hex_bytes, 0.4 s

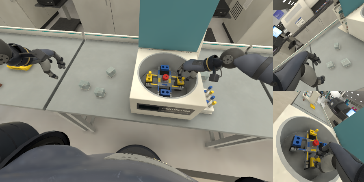R 248 490 380, -3 100 3, -81 -4 58, 7, tips 15 36 124, 24 57 125, 6 58 125, -11 43 56, -22 41 51. L -342 386 342, 0 100 0, -6 0 -100, 44, tips 15 -17 124, 24 -76 126, 7 -76 125, -10 -40 66, -21 -39 59. Base. Camera 665, 0 85 53, 100 0 0

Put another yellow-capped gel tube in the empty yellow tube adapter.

7FF7FD82D800800800FFF7FB7D980B8068147FF80181180A8008008008008008008008008008008008008C4800800800800800800800800800800800800800800800800800800
